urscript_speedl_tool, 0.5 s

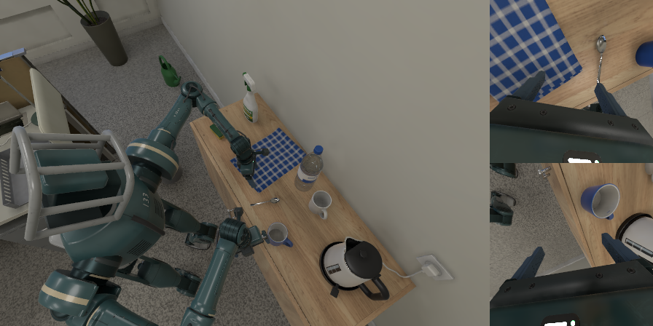R -5 864 141, 23 97 -5, 92 -20 34, 110. L 12 963 465, 26 95 -17, -11 -14 -98, 95. Camera 1855, -3 88 48, 100 3 0

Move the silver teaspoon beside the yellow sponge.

speedl(in_tool([-0.030, -0.009, 0.016, -0.29, -0.10, 1.20]), a=5) # right
rq_move(0) # right
speedl(in_tool([0.041, 0.117, 0.066, 0.39, -0.12, -0.37]), a=5) # left
rq_move(173) # left
